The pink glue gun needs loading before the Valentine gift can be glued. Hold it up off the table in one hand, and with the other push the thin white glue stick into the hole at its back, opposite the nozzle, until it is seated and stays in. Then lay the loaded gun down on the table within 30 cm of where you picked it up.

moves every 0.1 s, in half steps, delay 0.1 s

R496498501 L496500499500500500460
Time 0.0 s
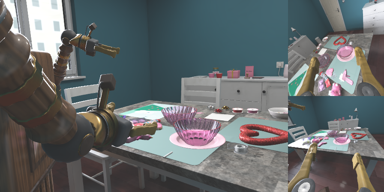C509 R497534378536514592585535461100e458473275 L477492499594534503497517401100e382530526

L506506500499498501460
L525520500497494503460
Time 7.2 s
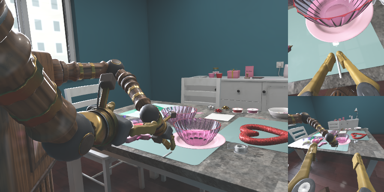C509 R497534378536514592585536461100e458473276 L530591471539579547577500436004e467508497

hold
L496492501
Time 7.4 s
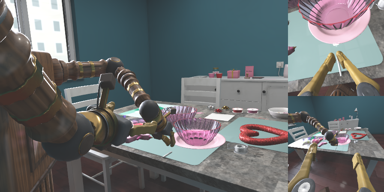C509 R497534378536514592585536461100e458473276 L529588470539579547577500436004e466506497

hold
hold
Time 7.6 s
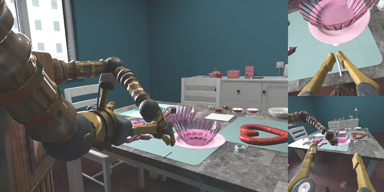C509 R497534378536514592585536461100e458473276 L530588471539579547577500436004e466506498

L497502500501500499515
L497508500
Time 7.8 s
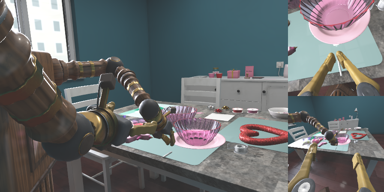C509 R497534378536514592585536461100e458473276 L529588471539579547577500436004e466506498

L497516500500502500500
L496522501
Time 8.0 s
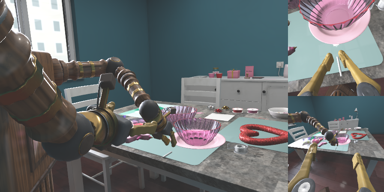C509 R497534378536514592585536461100e458473276 L530588471540579548577500436019e466506497

L496528501500502500494
L496530501
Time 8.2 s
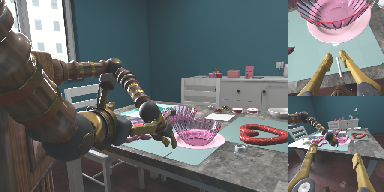C509 R497534378536514592585536461100e458473276 L530591471540579547577500436016e467508497

L496530501500502500500
L497528500
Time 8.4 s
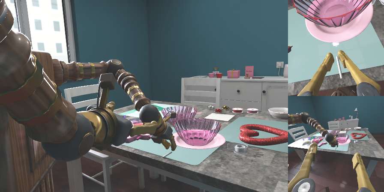C509 R497534378536514592585536461100e458473276 L530594471540579547576500435013e467509497

L496524499
L496520499
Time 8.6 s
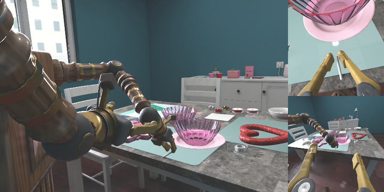C509 R497534378536514592585536461100e458473276 L530595471540579547576500435013e467510497

L496512499
hold
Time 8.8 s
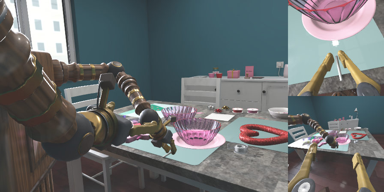C509 R497534378536514592585536461100e458472276 L529597471540578547576500435013e467511496

L497508500500500500493
hold
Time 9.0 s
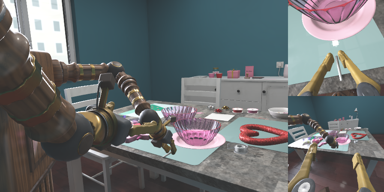C509 R497534378536514592585536461100e458473276 L529597471540578547576500435013e467511496

hold
hold
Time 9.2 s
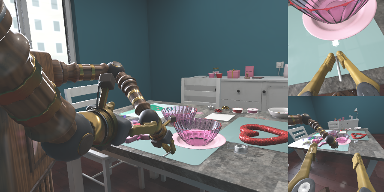C509 R497534378536514592585536461100e458473276 L530597471541578547576500435005e468511496

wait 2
L496504501499500501496
L496494501
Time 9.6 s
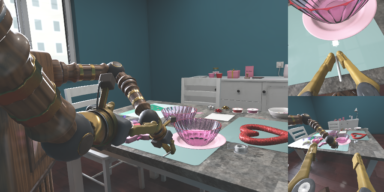C509 R497534378536514592585536461100e458473276 L530597471541578547576500435005e468511496

L496480501
L496460499500500500509
